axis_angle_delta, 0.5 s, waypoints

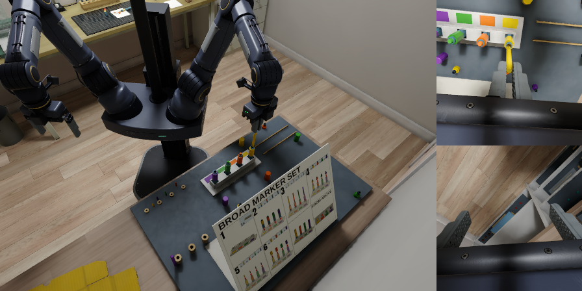R 390 -200 1077, 0 0 -100, 0 100 0, 110. L 295 453 1068, 0 0 -100, -69 72 0, 8. Base. Camera 905 366 1726, -62 -4 -78, -9 100 2

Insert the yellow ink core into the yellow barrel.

right position: 0.0 0.0 0.0; rotation: 0.53 -0.85 0.02 0.1
left position: 0.0 -0.1 -1.0; rotation: -0.56 0.83 -0.02 0.8; gripper: 0.7
base: 0.0 0.0 0.0
